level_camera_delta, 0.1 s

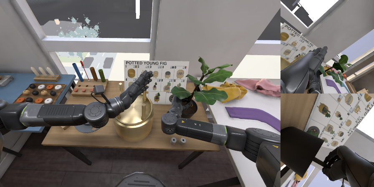R 269 516 409, 93 17 33, -33 0 94, 6, tips 15 35 124, 21 56 125, 3 55 125, -13 56 122, -28 55 109. L 60 316 298, 100 0 -7, -7 0 -100, 30, tips 55 -104 74, 26 -144 97, 5 -153 102, -17 -145 98, -40 -124 85. Base. Head 3 46. Camera 682, 0 74 67, 100 0 0

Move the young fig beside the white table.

R499498500500500500494t504531485i498482492m501492496r501497499l501497499 L500500500500500500499m500500500r500500500l500499500 B500500500
